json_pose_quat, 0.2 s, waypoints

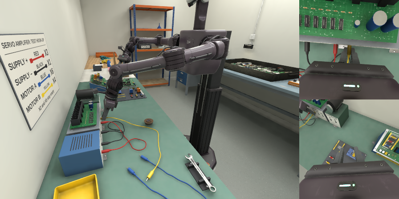R 554 -324 225, 55 39 -74, 58 -82 0, 32. L 704 140 60, 39 1 -92, 2 -100 -1, 12. Base. Camera 661 891 505, -27 -87 -43, -96 29 0
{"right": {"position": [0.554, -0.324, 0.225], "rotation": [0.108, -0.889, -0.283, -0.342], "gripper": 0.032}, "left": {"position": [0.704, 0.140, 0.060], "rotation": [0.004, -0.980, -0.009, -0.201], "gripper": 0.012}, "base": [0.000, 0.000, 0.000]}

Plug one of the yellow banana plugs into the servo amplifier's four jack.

{"right": {"rotation": [0.107, -0.889, -0.284, -0.343]}, "left": {"rotation": [0.005, -0.980, -0.009, -0.201], "gripper": 0.028}}
